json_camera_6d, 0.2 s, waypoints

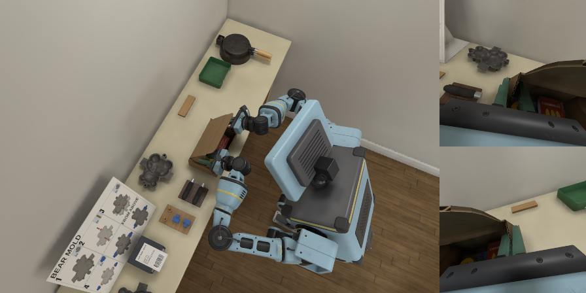R 16 -137 1445, -83 -19 52, 44 -79 42, 2. L -80 55 1358, -84 -14 53, 38 -85 37, 18. Base. Camera 1399, 4 -42 -91
{"right": {"position": [0.016, -0.137, 1.445], "rotation": [-0.330, -0.579, -0.746, 0.444, -0.792, 0.419], "gripper": 0.002}, "left": {"position": [-0.080, 0.055, 1.358], "rotation": [-0.394, -0.514, -0.762, 0.380, -0.846, 0.374], "gripper": 0.018}, "base": [0.000, 0.000, 0.000]}

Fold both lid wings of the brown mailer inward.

{"right": {"position": [0.016, -0.133, 1.450], "rotation": [-0.355, -0.586, -0.728, 0.435, -0.793, 0.426], "gripper": 0.000}, "left": {"position": [-0.080, 0.055, 1.358], "rotation": [-0.402, -0.515, -0.757, 0.381, -0.846, 0.373], "gripper": 0.018}, "base": [0.000, 0.000, 0.000]}
